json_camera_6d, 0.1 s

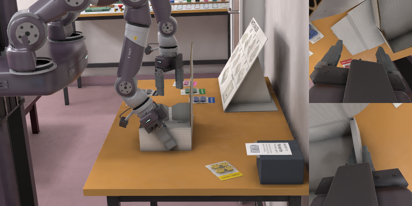R 51 119 1556, 60 77 21, -10 33 -94, 13. L 55 -51 1821, 4 95 32, -70 26 -67, 88. Base. Camera 652, -5 -94 -33
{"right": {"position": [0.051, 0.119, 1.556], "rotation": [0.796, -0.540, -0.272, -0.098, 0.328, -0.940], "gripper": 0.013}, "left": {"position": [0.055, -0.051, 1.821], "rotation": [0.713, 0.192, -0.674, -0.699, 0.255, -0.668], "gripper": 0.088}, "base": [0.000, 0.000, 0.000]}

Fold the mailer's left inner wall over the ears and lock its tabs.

{"right": {"position": [0.053, 0.126, 1.558], "rotation": [0.780, -0.561, -0.279, -0.099, 0.329, -0.939], "gripper": 0.007}, "left": {"position": [0.065, -0.045, 1.845], "rotation": [0.916, 0.084, -0.391, -0.398, 0.282, -0.873], "gripper": 0.092}, "base": [0.000, 0.000, 0.000]}
